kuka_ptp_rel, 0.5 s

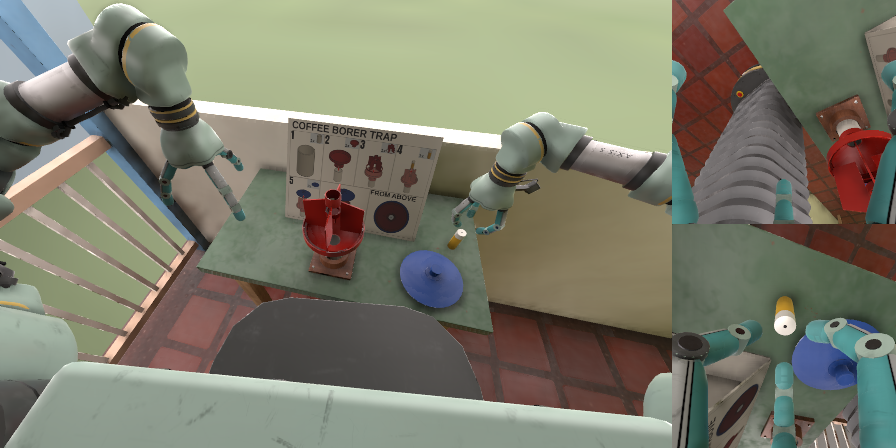R joints 92 53 -99 99 -120 98 36, 500 -315 920, 0 0 -100, -94 34 0, 44, tips 0 -30 147, 26 15 147, -26 15 147. L joints 94 55 -76 115 -128 135 2, 419 278 1059, -5 1 -100, 98 -17 -5, 142, tips 0 90 142, 78 -45 142, -78 -45 142. Torso joints 371. Base. Camera 101 6 1398, 61 5 -79, 8 -100 0

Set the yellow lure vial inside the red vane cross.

R: PTP_REL {A1 -0.86, A2 -0.16, A3 0.03, A4 0.19, A5 -0.32, A6 -0.74, A7 0.77}
